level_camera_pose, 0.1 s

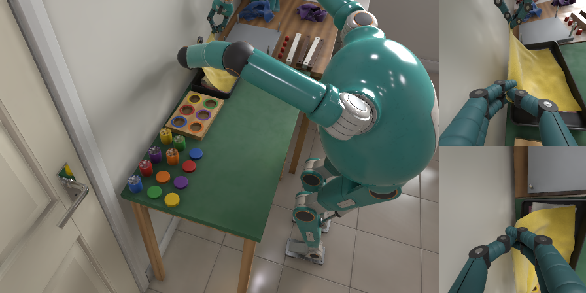R -13 851 1396, -30 95 10, 90 32 -30, 0, tips 0 -1 144, 12 -4 144, -12 2 147. L -75 878 1207, 11 62 78, 91 24 -32, 0, tips 0 -2 140, 12 -2 145, -12 -3 146. Base. Camera 1009, 1 76 65, 100 -1 0
R497713599470595510590532470000t500500500i500500500m500500500 L481719552511562578591524468000t500500500i500500500m500500500 B500500500

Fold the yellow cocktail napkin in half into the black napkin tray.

R497713600470595510590532469000t500529479i500481487m500474484 L481718552511562578591524468000t500479485i500521488m500522486
